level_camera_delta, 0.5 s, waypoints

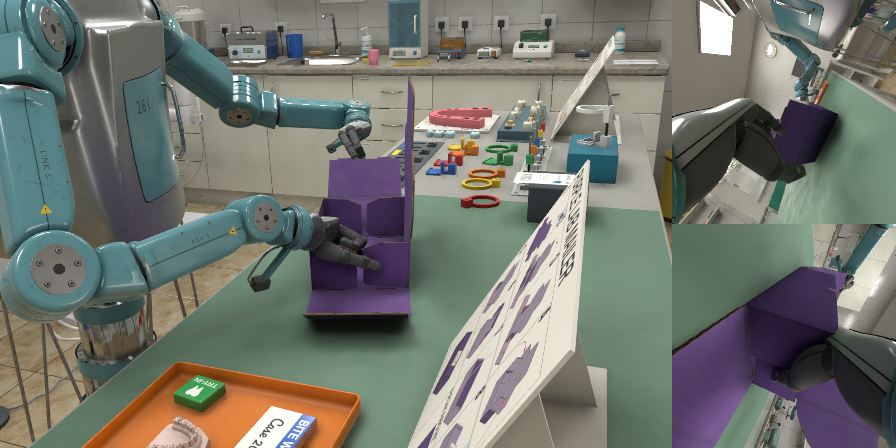R 39 413 951, 86 50 -8, 10 -1 99, 0, tips 16 39 124, 17 50 125, 7 45 63. L 39 364 1345, 27 66 -70, 32 63 71, 35, tips 15 -12 125, 15 -81 126, 6 -44 74. Base. Camera 1300, -2 34 94, 100 5 0

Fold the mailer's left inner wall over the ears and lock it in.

R501506498499500498500t504528487i506472485m500499500 L494499421495503511497t500498500i500501500m500500501 B500500500
